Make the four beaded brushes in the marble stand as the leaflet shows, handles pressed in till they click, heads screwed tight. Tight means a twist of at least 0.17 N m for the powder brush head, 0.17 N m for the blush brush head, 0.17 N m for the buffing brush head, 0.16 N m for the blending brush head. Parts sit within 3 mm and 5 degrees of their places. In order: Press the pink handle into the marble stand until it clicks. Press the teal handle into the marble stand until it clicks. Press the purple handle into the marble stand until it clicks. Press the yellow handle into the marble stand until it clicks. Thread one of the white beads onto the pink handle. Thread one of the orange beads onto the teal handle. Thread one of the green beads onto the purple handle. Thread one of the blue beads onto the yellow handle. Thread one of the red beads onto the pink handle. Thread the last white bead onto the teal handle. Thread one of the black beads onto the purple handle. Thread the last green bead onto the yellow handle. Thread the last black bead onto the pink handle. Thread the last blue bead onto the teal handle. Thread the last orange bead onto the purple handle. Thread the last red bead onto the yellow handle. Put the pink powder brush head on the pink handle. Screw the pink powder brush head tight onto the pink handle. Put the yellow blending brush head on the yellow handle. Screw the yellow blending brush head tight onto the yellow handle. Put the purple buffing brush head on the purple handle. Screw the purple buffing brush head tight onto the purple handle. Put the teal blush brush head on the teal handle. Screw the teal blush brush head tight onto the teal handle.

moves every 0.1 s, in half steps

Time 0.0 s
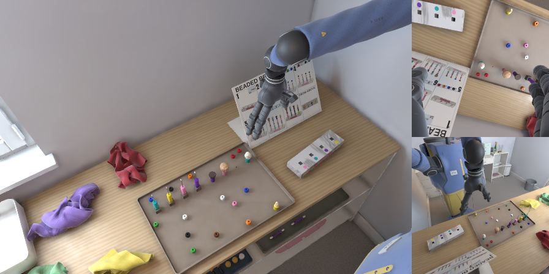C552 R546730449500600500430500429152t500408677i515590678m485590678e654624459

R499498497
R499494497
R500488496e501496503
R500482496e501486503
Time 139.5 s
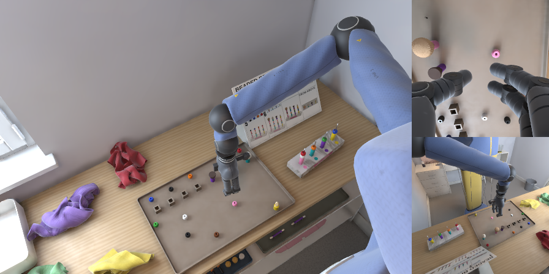C552 R507784415500600501532501405025t500476677i515523678m485523678e597652451

R405508454500500500500e400518491
R405508454e400516487
R407510453e404518482
R407510453499500502500e404516478
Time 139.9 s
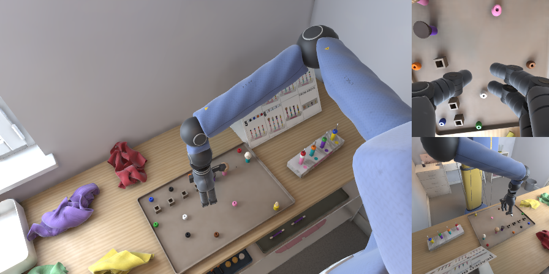C552 R484787404500600501532501405025t500476677i515523678m485523678e573656448

R407510453
R412514457500500500500
R423524462
R451536474
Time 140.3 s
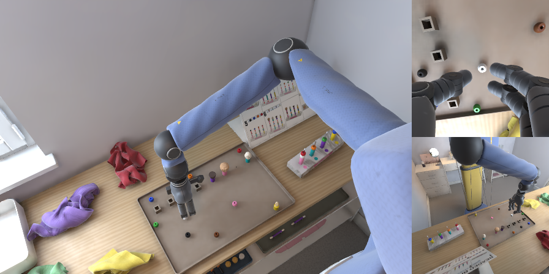C552 R466792396501600500532500405025t500476677i515523678m485523678e553660442

R478540485
R495524496
hold
R501498498
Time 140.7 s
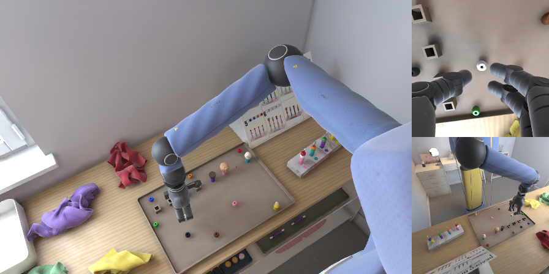C552 R464797395500600501531500405025t500476677i515523678m485523678e550664440

hold
R499502497i500499500
R501516498502500501500
R503532499504500502500
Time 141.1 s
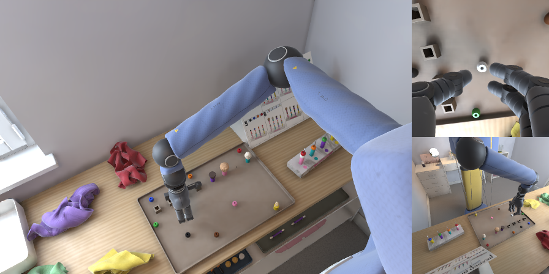C552 R465800395500600501532501405024t500476677i515523678m485523678e550666440

R501540498505500503500
R501538498e493520492
R502534496
R499528497
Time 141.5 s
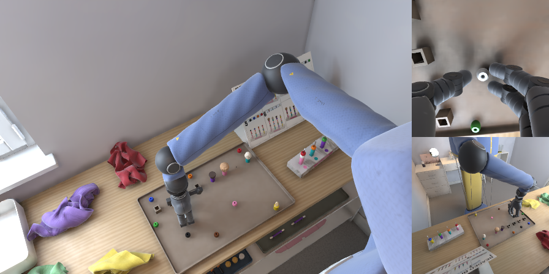C552 R465808395499600503532503405024t500476677i515522678m485523678e549670438

R501516498
hold
Rt500505500i500496501m500496501
hold
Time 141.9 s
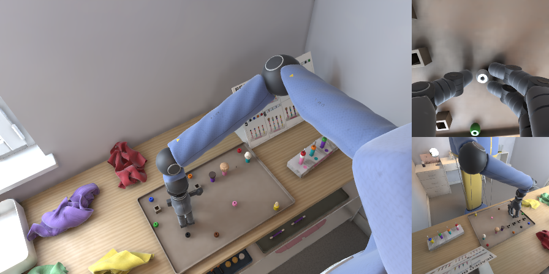C552 R465809395499600503532503405020t500478677i515521678m485521678e549671438

Rt500505500m500496500
R500502500t500505500i500495500m500495500
Rt500505500i500495500m500495500
Rt500505500i500495500m500495500
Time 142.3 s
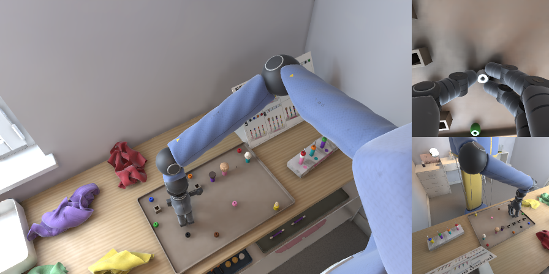C552 R464809395499600503532503405010t500484677i515516678m485516678e549671438

Rt500501500i500500501m500495500
Rt500502499i500499500m500499500
Rt500505498i500497499m500498499
hold
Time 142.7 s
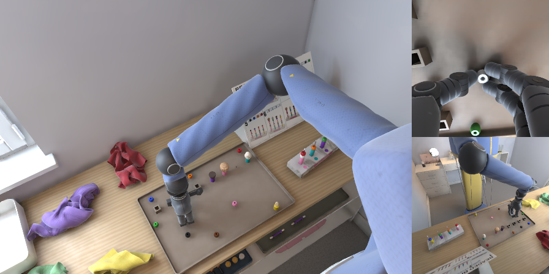C552 R464809395499600503532503405008t500485677i515516678m485515678e549671438

R501490498t500505498i500496499m500497499
R501466498
R501448498
R499444497
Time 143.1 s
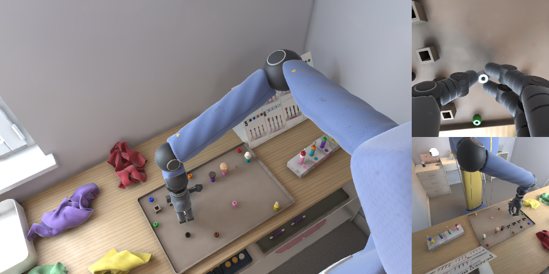C552 R465802396499600503531504405007t500485676i515515678m485515678e550668439

R500460496
hold
hold
R499498497
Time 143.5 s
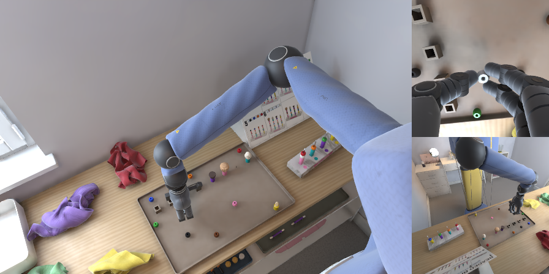C552 R465798396499600503532503405007t500485676i515515678m485515678e550665440

hold
R513494504
R539488517
R566480530e565478527
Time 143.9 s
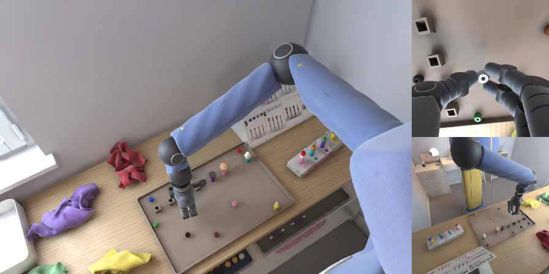C552 R470797398499600503531504405007t500485676i515515678m485515678e555664441

R584476538
R593476543
R594476545
R592474545e602474523
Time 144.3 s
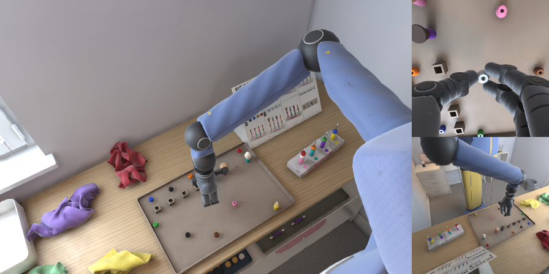C552 R490792408498600503532504405007t500485676i515515678m485515678e575659448

R592474545e602472519
R593474543e607476514
R593476543e611480510
R594476545e609478504
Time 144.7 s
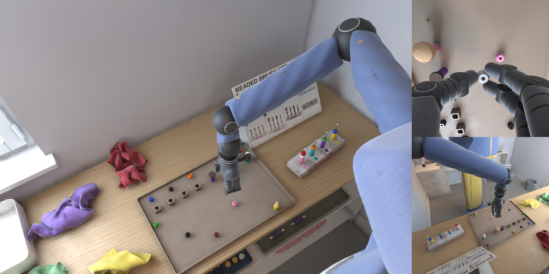C552 R511787418499600503532504405007t500485676i515515678m485515678e599653451

R592474545e609476500
R592474545e612478494
R593474543e610478489
R593474543e610478484
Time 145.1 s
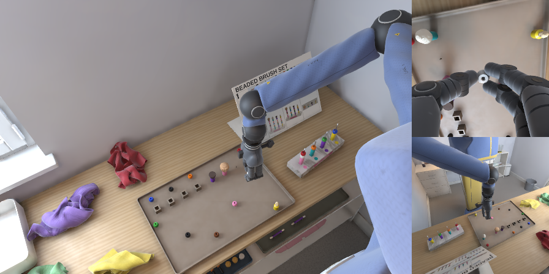C552 R531782429499600503532503405007t500485676i515515678m485515678e623648450

R592474545e612484479
R592474545e611486474
R592474545e608482470
R594474545e606486465
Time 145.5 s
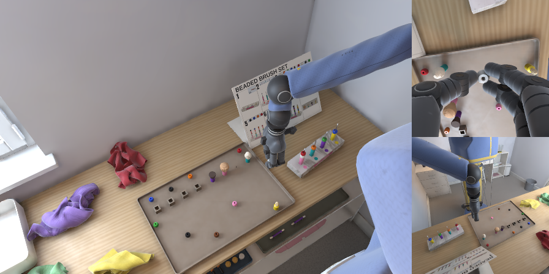C552 R552777439499600503532503405007t500485676i515515678m485515678e647643444

R593476543503500499500e602490460
R592474545e599492457
R592474545e595490455
R594476544
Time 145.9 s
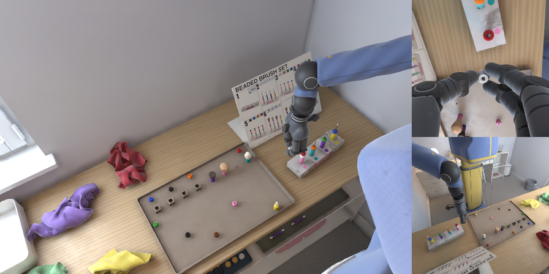C552 R573771449498600504532504405007t500485676i515515678m485515678e669641435

R592474545
R590476544
R586474542
R574484536
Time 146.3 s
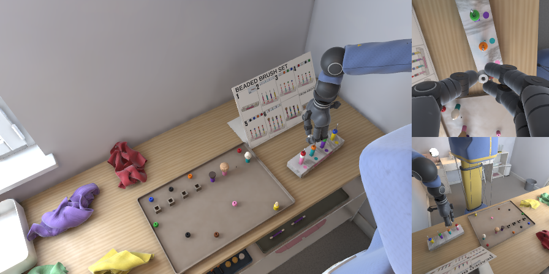C552 R592767459498600503532504405007t500485676i515515678m485515678e687641423

R551502523
R528510511
R510504503
R501498498
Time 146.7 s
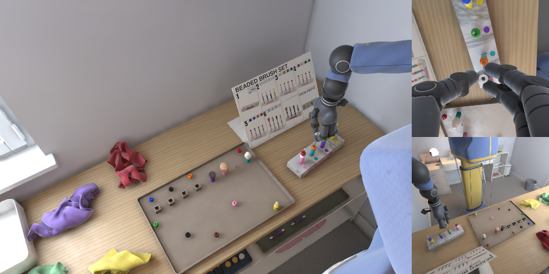C552 R598769462499600503532504405007t500485676i515515678m485515678e691642420

hold
hold
hold
R500514496
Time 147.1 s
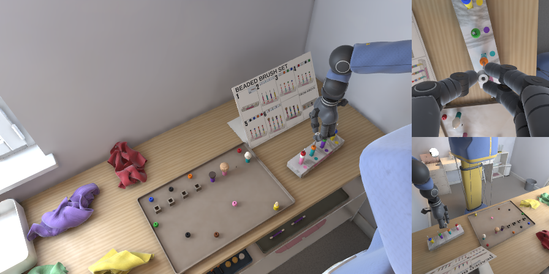C552 R598769462499600504532504405007t500485676i515515678m485515678e691642420

R500530496
R499528497
R499518497t500503499i500495498m500496498
R500516496
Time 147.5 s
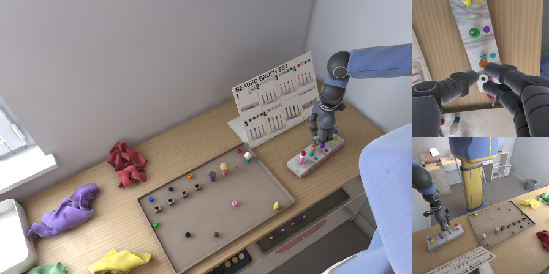C552 R598775462499600503532504405007t500485677i515515678m485514678e689643421

R500520496
R499532497
R499540497e485502513
R499534497
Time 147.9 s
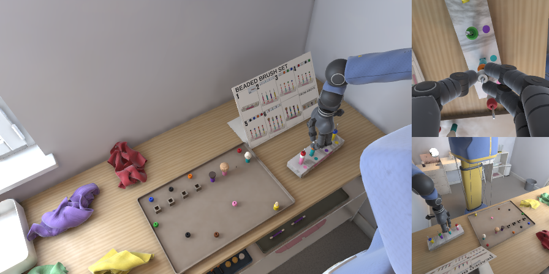C552 R598783462499600503532503405007t500485677i515515678m485514677e687644423

R499522497
R500510496
hold
hold
